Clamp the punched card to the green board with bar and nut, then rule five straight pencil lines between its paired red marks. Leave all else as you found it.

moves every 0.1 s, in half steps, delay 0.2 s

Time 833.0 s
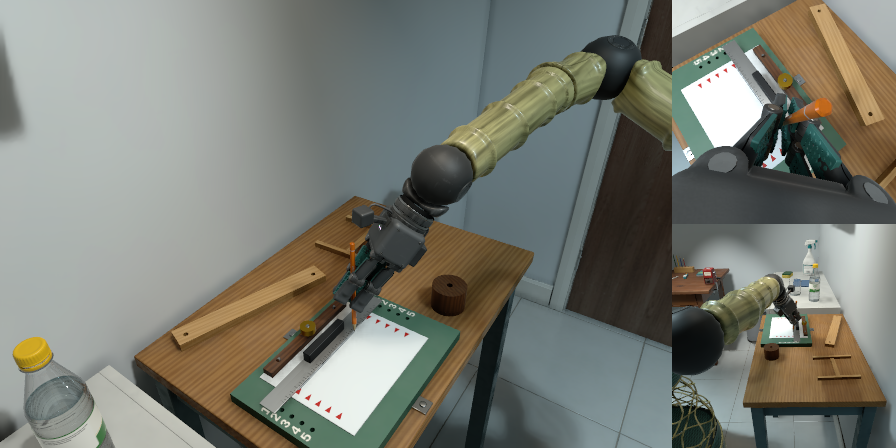C532 R502624400442580484493514599006e625565486

R513506523
R513506523
R513506523
R511506519
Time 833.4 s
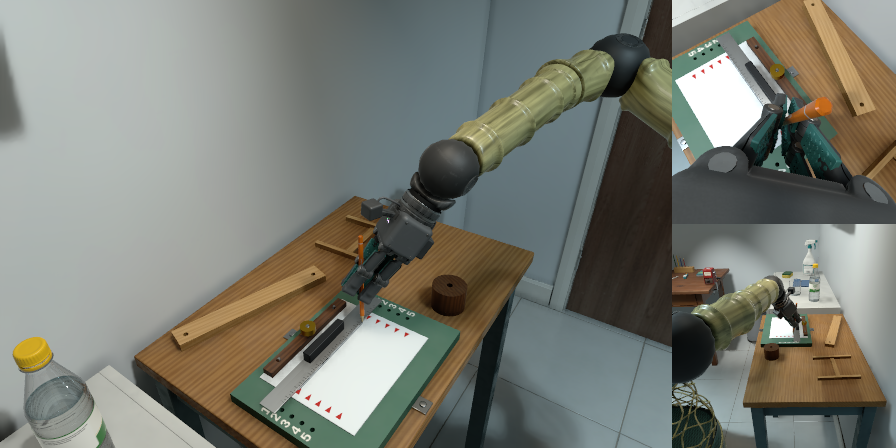C532 R505624404442580484493514599006e630565488

R509506516
hold
hold
hold
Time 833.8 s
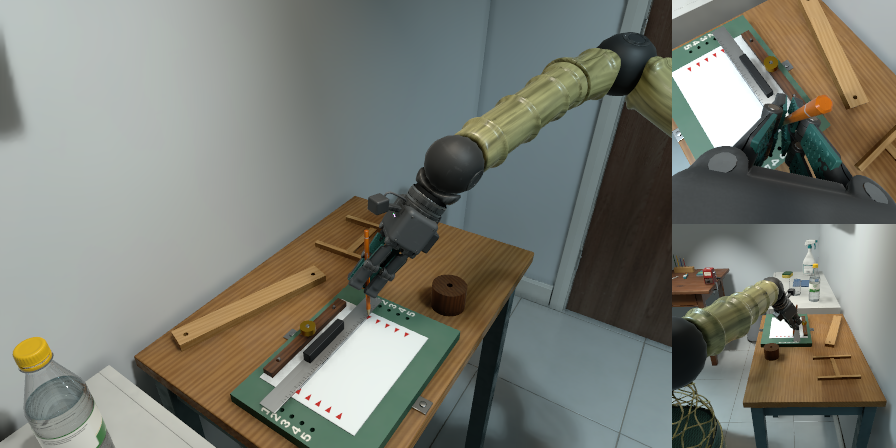C532 R507624408442580484493514599006e634565490

R502492499
R506484499
R510472502
R514466507
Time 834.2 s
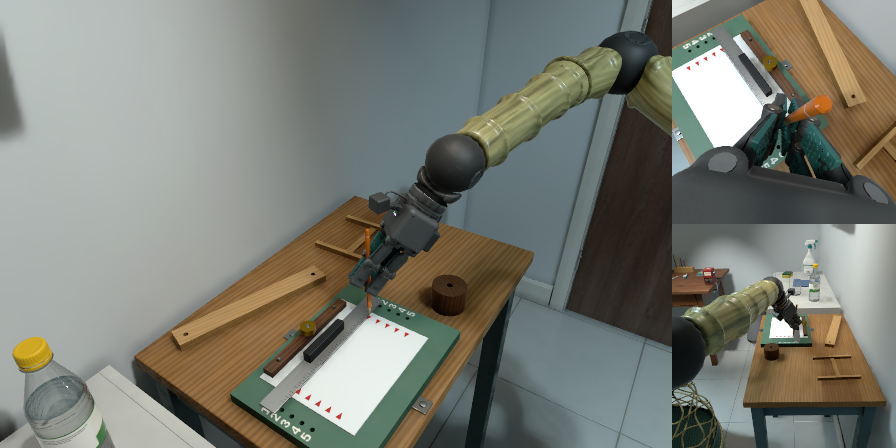C532 R508623408442580485493513599006e635564490

R531468510e534492511
R549476511e547496516
R565478512503504501500e560490517
R575476515504508500500
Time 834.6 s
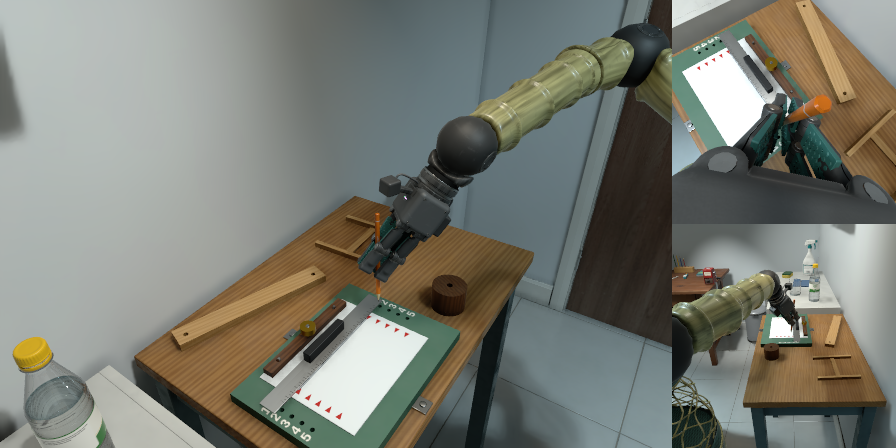C532 R513617409442580485493513599006e639561491

R576482514507518501500
R573490515511526504500e553466500
R570496514513530505500e542468496
R568498515513530505500e537468494
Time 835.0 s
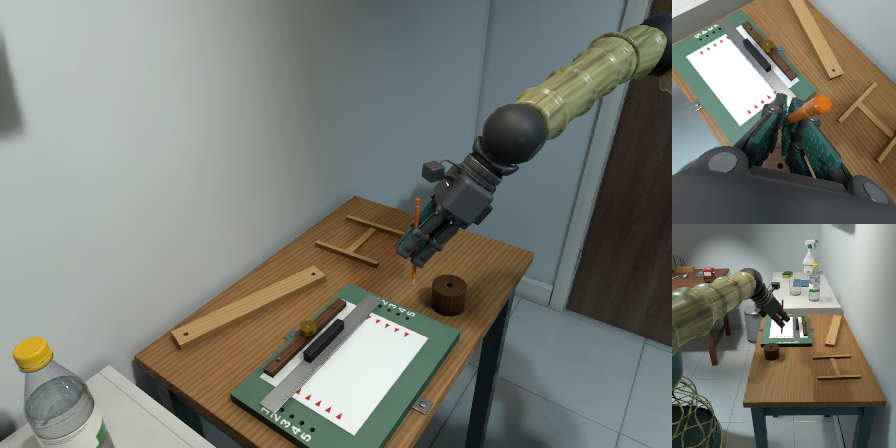C532 R529613413439579494502509600006e653557493

R560498512511526504500e527472492
R549504511510522502500e516480493
R527518507506514499500
R510528502502506499500
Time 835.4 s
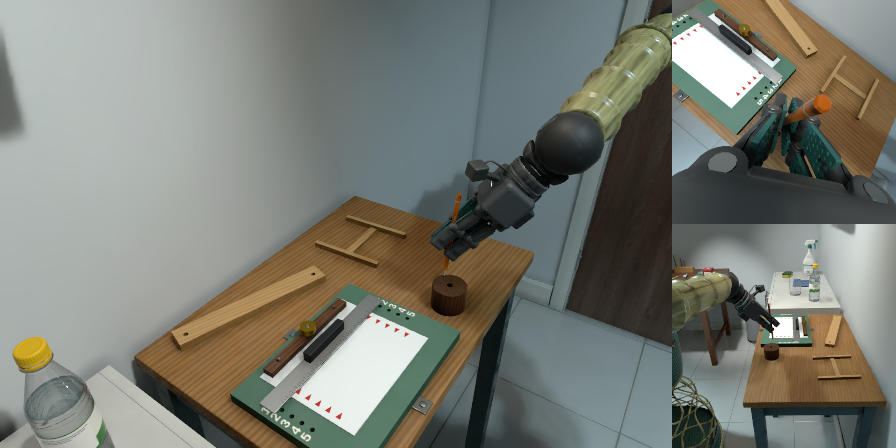C532 R542612416436576513522502598006e662551493

R500520500500502500500
hold
hold
hold
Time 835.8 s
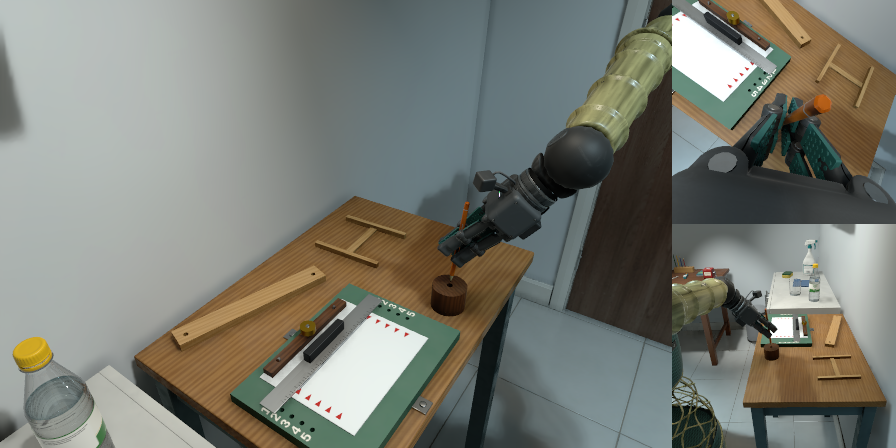C532 R545617416437576517526500596006e662551492

R498502501502500504500
R498504501503500507500
R497508499501500508500
R497510499
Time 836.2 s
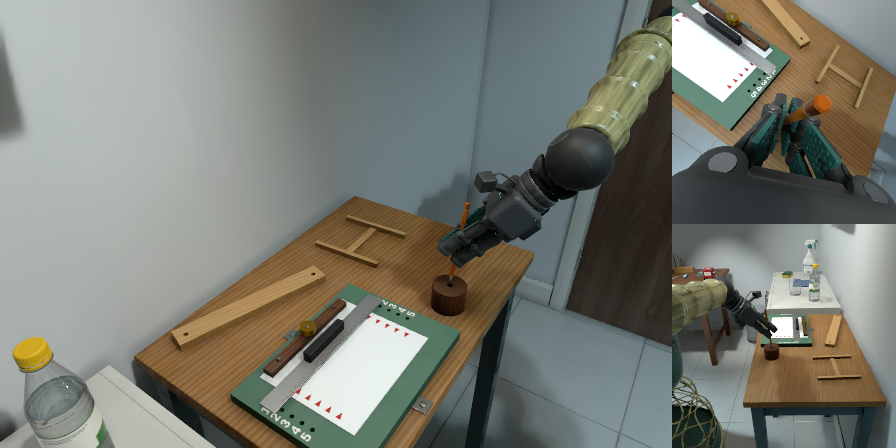C532 R545617416436574518526500596006e662551492

R500512500500500500500
R500512500
R499510498
R497510499e493510503
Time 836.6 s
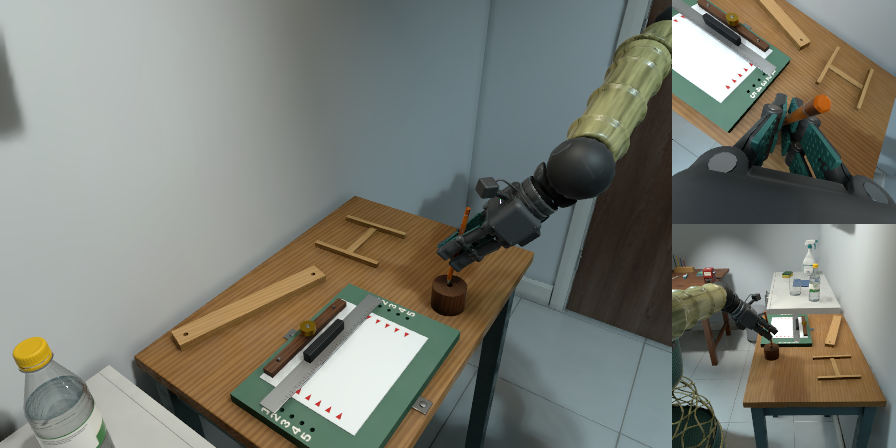C532 R545619416434573518526500596006e661552493

R498512501e494512505
R500512500e495510504
R500512500
R499510498
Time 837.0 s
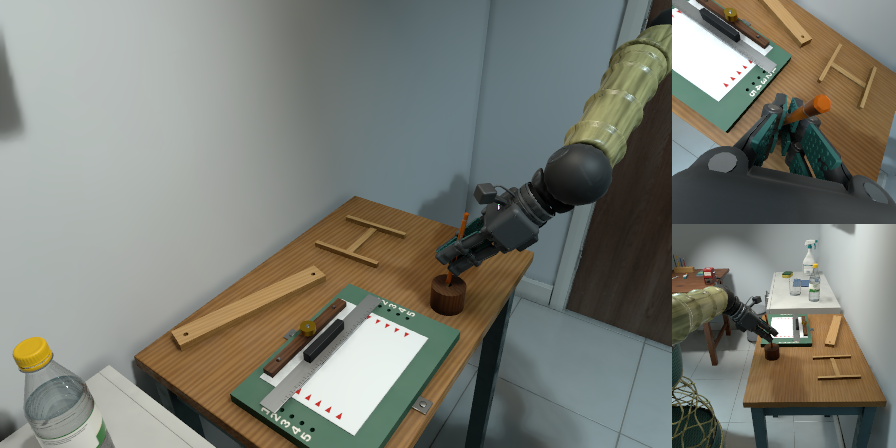C532 R544622417434573518526500596006e660554494

R497510499
R500512500
R500512500
R500510500
